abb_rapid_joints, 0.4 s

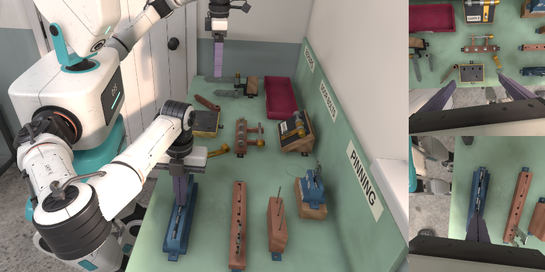R joints 111 58 -99 128 -76 91 -14, 347 -221 946, 0 0 -100, 99 -11 0, 1. L joints 130 40 -100 86 119 -108 47, 449 231 1134, 0 0 -100, 0 -100 0, 128. Torso joints 311. Base. Camera 401 -770 1545, 1 81 -58, 100 0 2
T_ROB_R: MoveAbsJ [110.9,57.8,-98.7,127.6,-75.9,90.6,-14.5], vmax, fine, tool0;
T_ROB_R: g_MoveTo 0.5;
T_ROB_L: MoveAbsJ [129.7,40.3,-100.3,85.5,119.2,-107.8,47.1], vmax, fine, tool0;
T_ROB_L: g_MoveTo 128.0;
Set_torso [311.0];
Set_base [0.0,0.0,0.0];

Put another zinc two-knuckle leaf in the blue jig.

T_ROB_R: MoveAbsJ [110.4,56.2,-98.7,127.2,-76.0,90.0,-13.3], vmax, fine, tool0;
Set_base [-0.3,0.0,0.0];
